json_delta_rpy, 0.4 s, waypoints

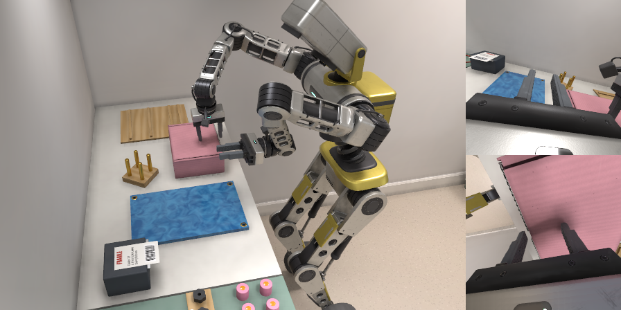R 434 -162 93, -8 -14 -99, 100 -4 -8, 63. L 438 56 172, 100 0 3, 0 -100 2, 30. Base. Camera 656 1085 934, -19 -78 -59, -97 24 0

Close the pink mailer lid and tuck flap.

{"right": {"position": {"x": -0.9, "y": 0.1, "z": -4.0}, "rotation": {"roll": 0.3, "pitch": 0.5, "yaw": 0.1}, "grip": 0.57}, "left": {"position": {"x": 0.1, "y": 0.0, "z": -0.1}}}
